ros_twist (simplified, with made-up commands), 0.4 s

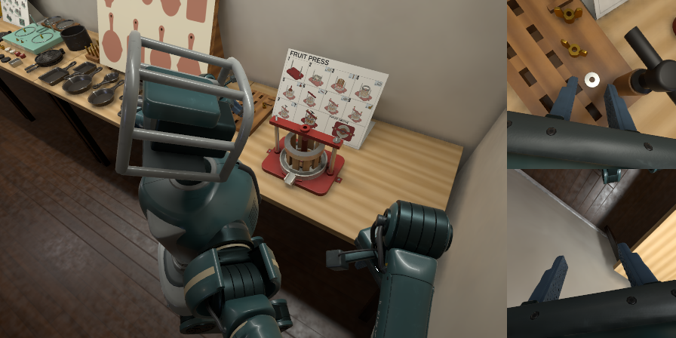R 288 -299 356, 1 1 -100, 0 100 1, 69. L 250 607 68, 56 -9 -82, -16 -99 -1, 37. Base. Camera 78 -414 896, 12 63 -77, 96 -28 -8

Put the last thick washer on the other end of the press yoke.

right_twist: {linear: {x: 0.000, y: 0.000, z: 0.000}, angular: {x: 0.00, y: 0.00, z: 0.00}}
right_gripper: {position: 0.069}
left_twist: {linear: {x: 0.001, y: -0.001, z: -0.013}, angular: {x: 0.00, y: 0.00, z: 0.00}}
left_gripper: {position: 0.037}
cmd_vel: {linear: {x: 0.000, y: 0.000}, angular: {z: 0.000}}
